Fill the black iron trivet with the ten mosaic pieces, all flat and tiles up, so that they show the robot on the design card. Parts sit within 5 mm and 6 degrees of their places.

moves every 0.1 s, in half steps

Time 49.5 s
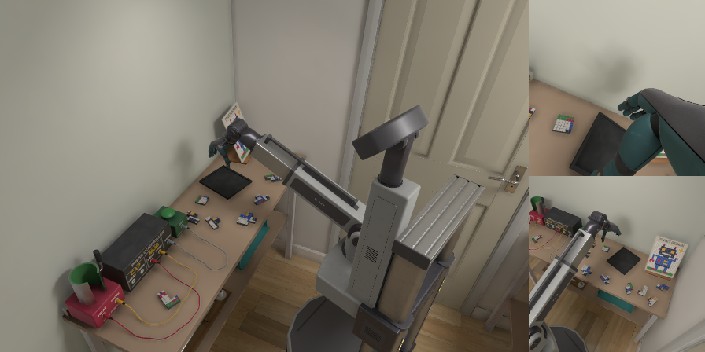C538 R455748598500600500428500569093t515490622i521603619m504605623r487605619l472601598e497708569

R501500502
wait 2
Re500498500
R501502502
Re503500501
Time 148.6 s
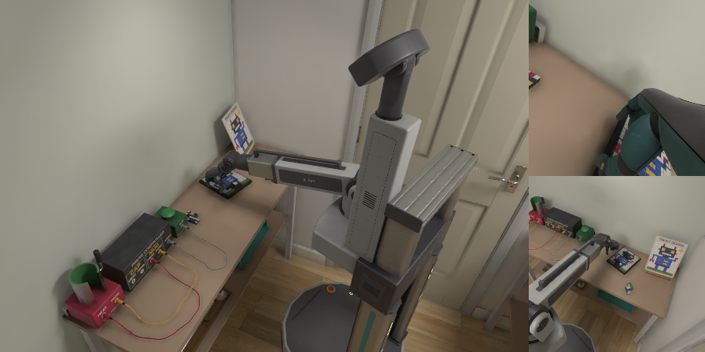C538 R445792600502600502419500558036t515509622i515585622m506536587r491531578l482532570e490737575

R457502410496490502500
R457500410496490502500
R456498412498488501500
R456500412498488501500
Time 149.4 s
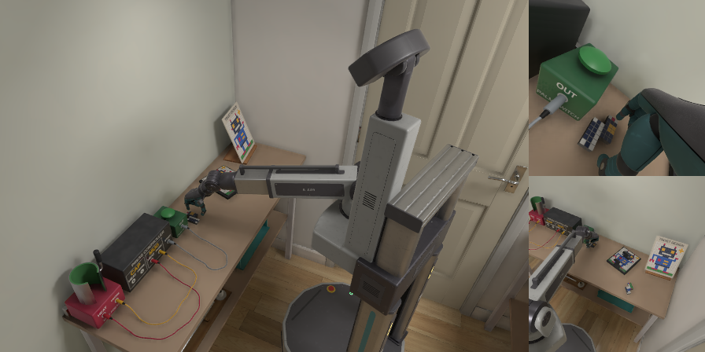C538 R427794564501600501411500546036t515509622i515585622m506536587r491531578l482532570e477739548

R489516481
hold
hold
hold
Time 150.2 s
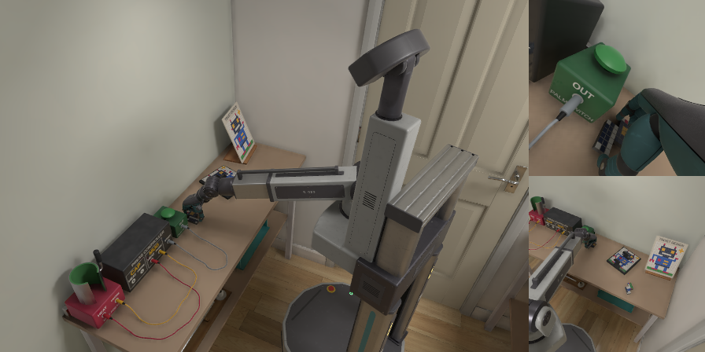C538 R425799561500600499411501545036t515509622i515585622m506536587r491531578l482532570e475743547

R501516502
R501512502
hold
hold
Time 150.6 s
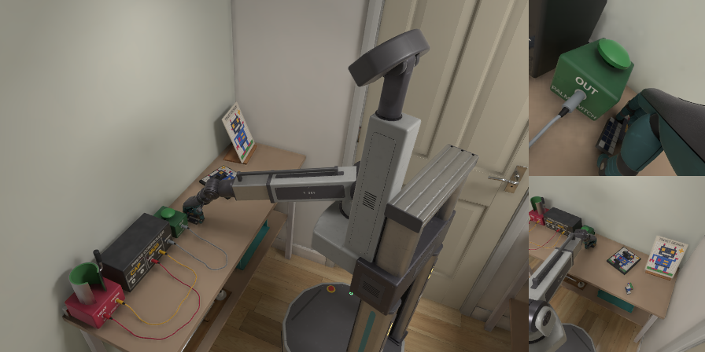C538 R425801561500600499411501545036t515509622i515585622m506536587r491531578l482532570e475745547

hold
Rt500502500i500490501
Rt500506500i500489501
Rt500509500
Rt500509500i500499500
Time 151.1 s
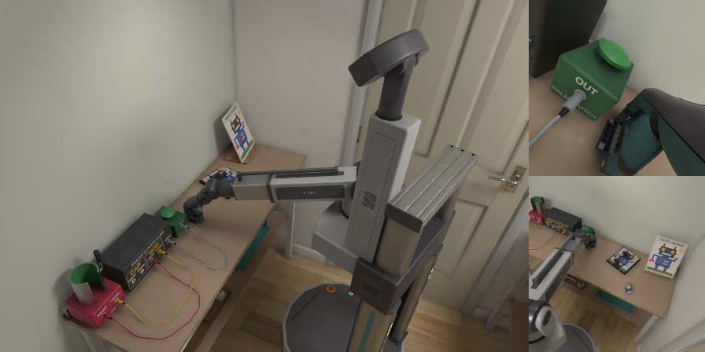C538 R425801561500600499411501545028t515513622i515577623m506536587r491531578l482532570e475745547

Rt500499500i500502500
Rt501506499i501492500m500499497r500499497l501499498
Rt502512497i502481498m500498496r500499496l501499496
Rt501518497m500498496l502499496
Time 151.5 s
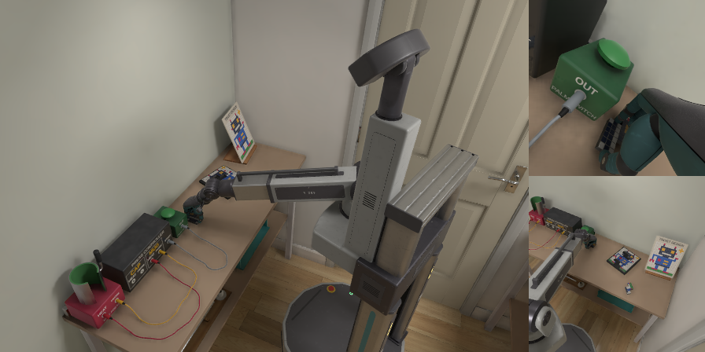C538 R425801561500600499411501545026t516515622i516576623m506535584r492531576l482532568e475745547

R501492502t501522495i502475495m501498496r500499496l502500496
R501478502t501527494m501498496r500499496l502500496
R503466512500494500500m500498496r500499496l501499496
R507458527500486500500m500499496r500499496l501499496
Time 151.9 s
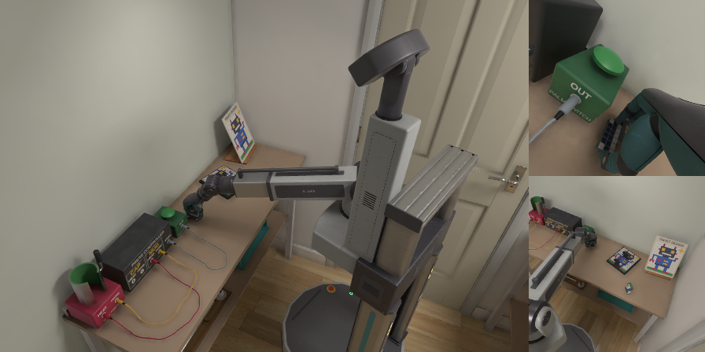C538 R426796562500600500410500543024t515515622i515575623m507532580r492530572l484531563e476742547

R518460551500474500500m500499496r500499496l500499496
R525472572500464500500m500499496r500499496
R530484589500454500500m500499496r500499496l500500497
R535494600500448500500m500499496r500499496
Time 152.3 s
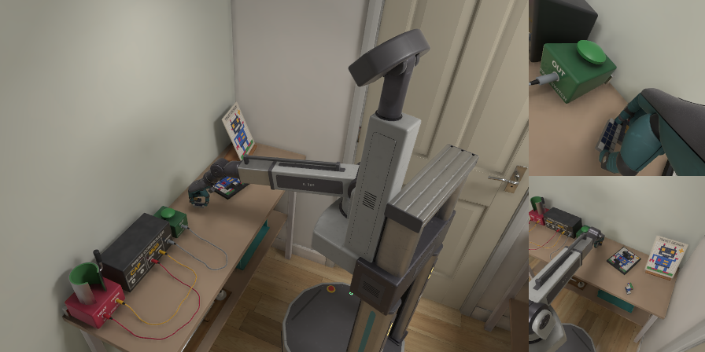C538 R430791575501600500402501520023t515515622i515575623m507532575r492528568l483530559e481737564

R536498604500446500500
R537500606500446500500m500500497r500500497l500501499
R537500606500446500500
R535500607500444500500
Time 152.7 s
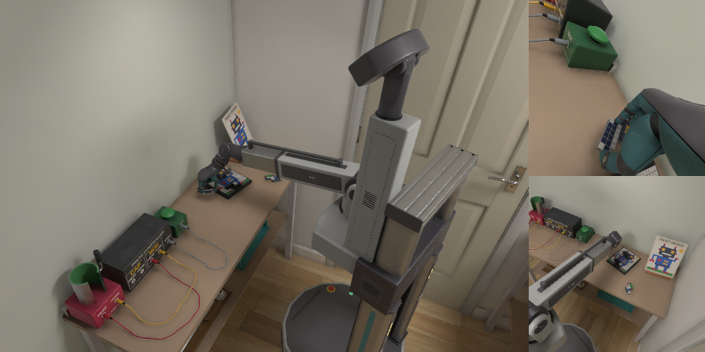C538 R439791600500600500403500476023t515515622i515575623m507531571r492528565l483531557e485737592

R535500607500444500500m500501498r500501498l501500500
R536500604500446500500
R536500604500448500500
R534504599500450500500
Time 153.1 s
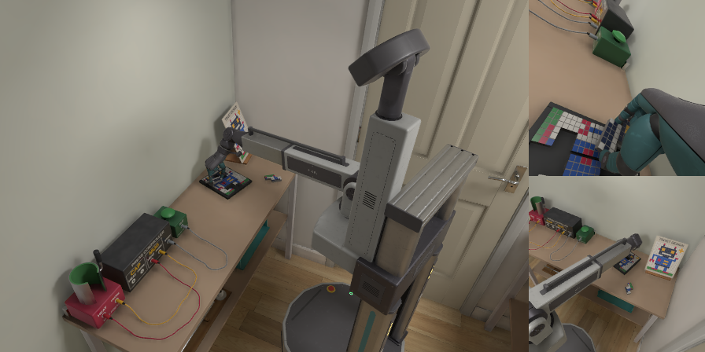C538 R447791622499600500420499440024t515515622i515575623m507532570r492529564l483531556e485737621

R529508583499456498500
R521514563501468497500
R512514538502480499500
R506508515
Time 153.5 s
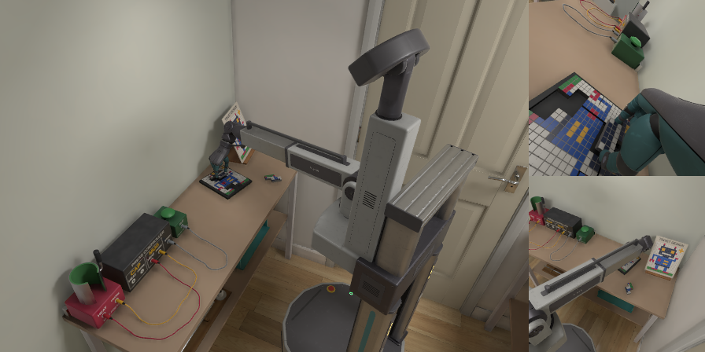C538 R451794633499600500434499425024t515515622i515575623m507532570r492529564l483531556e483740638

R502502504
hold
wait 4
R500498500
hold
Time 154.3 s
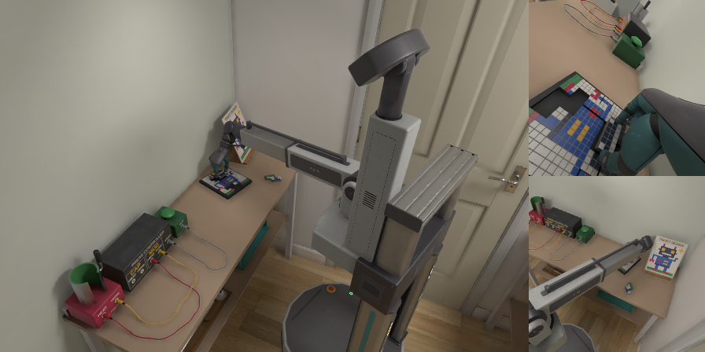C538 R451794633500600500434500425024t515515622i515575623m507532570r492529564l483531556e483740638

hold
hold
R502504499505504496500
R501508497509506492500
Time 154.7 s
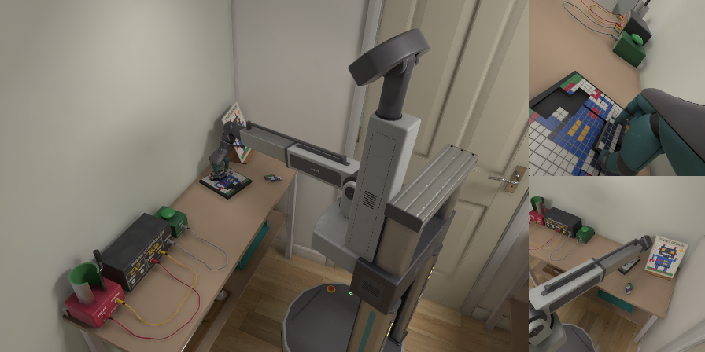C538 R451794633502600502433503426024t515515622i515575623m507532570r492529564l483531556e483740637

R500510496507506495500
R499512498
R501508502500500500500
R501504502
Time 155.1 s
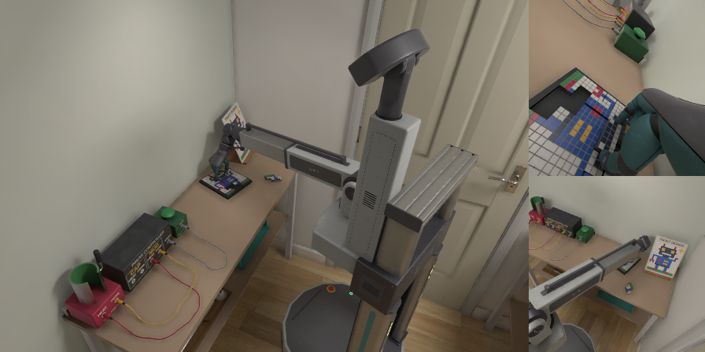C538 R451796633504600504432506427024t515515622i515575623m507532570r492529564l483531556e483741635

hold
hold
hold
Rt500514498i501488499
Rt499500500i500501500r500500501
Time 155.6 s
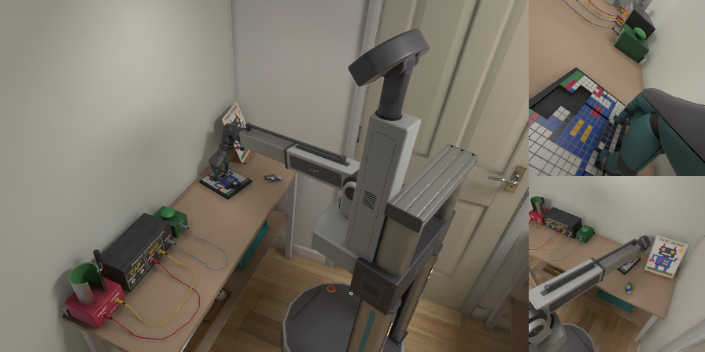C538 R451796633504600504432506427024t515515622i515575623m507532570r492529564l483531556e483741635

Rt500499500r500501500
Rr500500499
Rt500499500i501500500r500500499
Rt500499500i500501500
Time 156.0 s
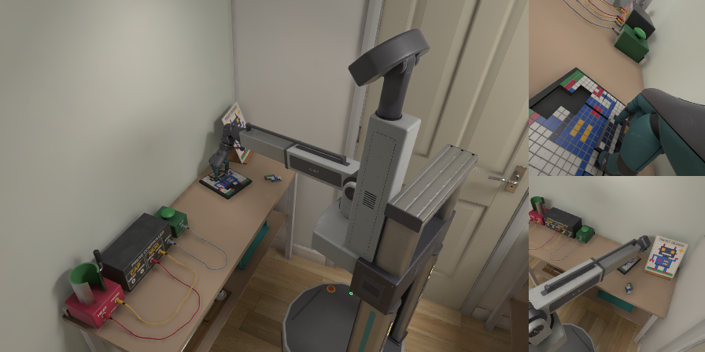C538 R451796633504600504432506427027t514513622i515578623m507532570r492529565l484531556e483741635

Rt500495500i500505500m500500501r500500501l500500501
Rt501493499i500509499m500501508r499501506l499500505
Rt501495500i500507500m500501511r499501507l500499507
Rt500499500m499503513r499501504l499501507
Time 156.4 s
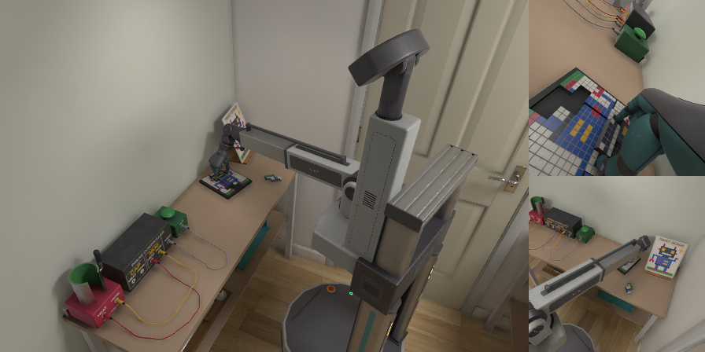C538 R451796633504600504432506427037t515507622i515585623m507533576r492529570l483531560e483741635

R501490502t500502500r500501503l500500504
R501476502m499503506r500501503l500500503
R510474502500502500500m500501503l500500505
R524484500500504500500t500501500m500501503r500501503
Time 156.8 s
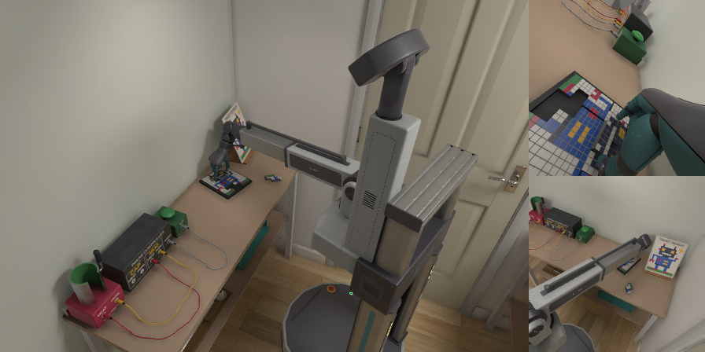C538 R451793633504600504432506427037t515509622i515586623m506535585r492530573l482531564e483738635

R546494502500510500500r500501503
R569498503498516501500m500501501l500501502
R584500503498520501500r500500502l500501502
R593500503498522501500l500501502
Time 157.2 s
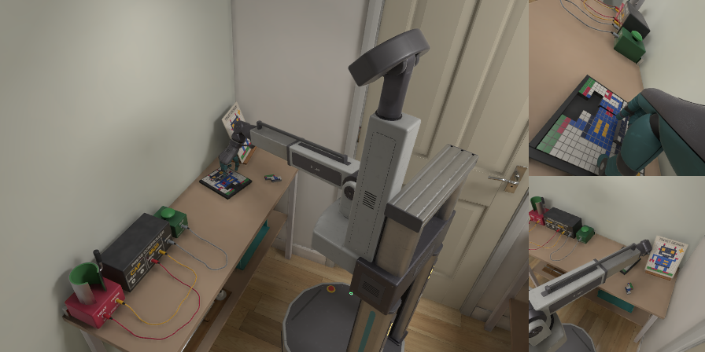C538 R465792633503600503424505435037t515509622i515586623m506536587r492531577l482531569e498737633

R597500504498522501500l500501502
R599500503498522501500
R599500503498522501500
R597500504498522501500
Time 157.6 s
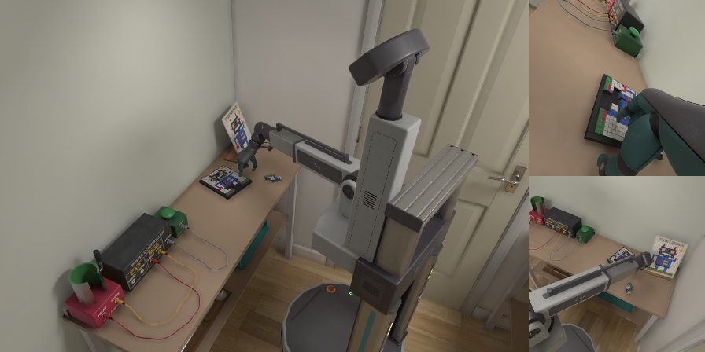C538 R486792633502600502414503449037t515509622i515586623m506536587r492531578l482532570e521737629

R597500504498522501500
R597500504498522501500
R596504504498522501500
R591508504498522501500
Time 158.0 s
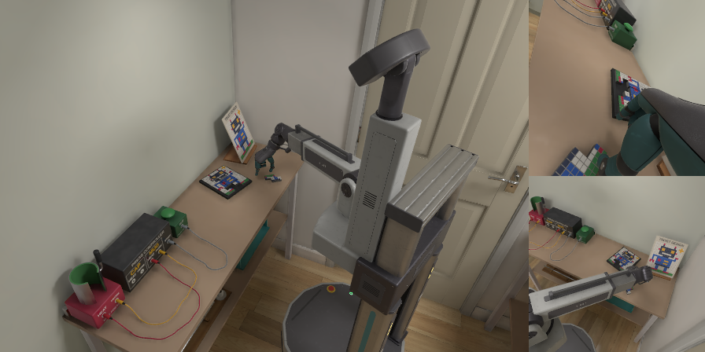C538 R507792633501600500407501464037t515509622i515586623m506536587r492531578l482532570e542737625

R577514502500518500500
R557520501500512500500
R534520503500508500500
hold
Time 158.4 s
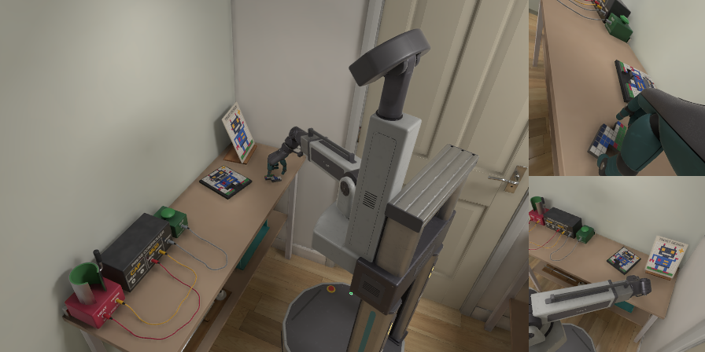C538 R520796633499600500403499474037t515509622i515586623m506536587r492531578l482532570e555740622

R501504502
hold
R498500501
hold
hold
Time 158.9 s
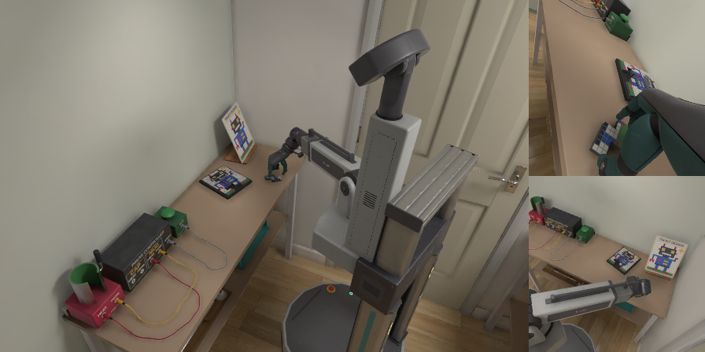C538 R520796634500600500403500474037t515509622i515586623m506536587r492531578l482532570e555741622

R501508502
R501516502
R499520503
R498522501
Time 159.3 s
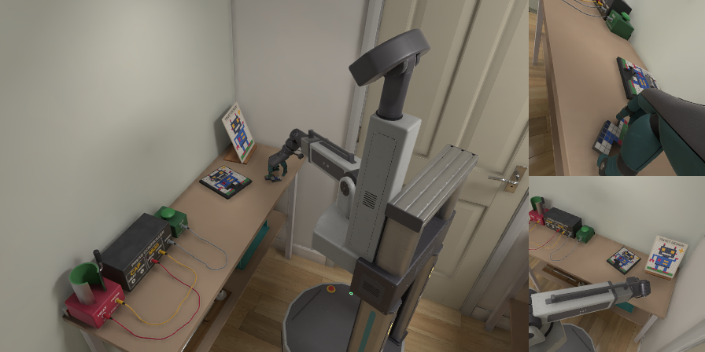C538 R521799634500600500403500474037t515509622i515586623m506536587r492531578l482532570e555743622

R498518501
R500510500
R501504502
hold
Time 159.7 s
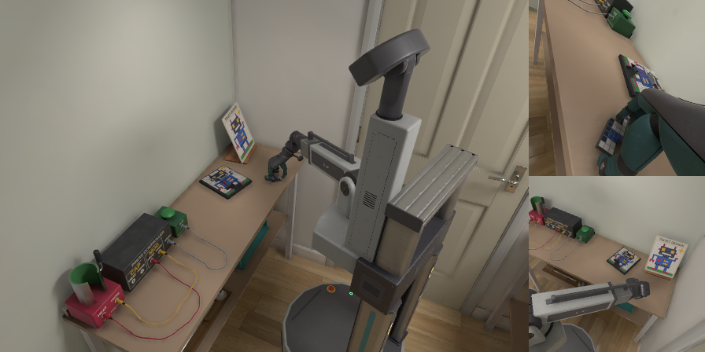C538 R521801634500600500403500474037t515509622i515586623m506536587r492531578l482532570e555745622

R498502501
hold
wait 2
Rt500502500i500496500
Rt500506500i500492500
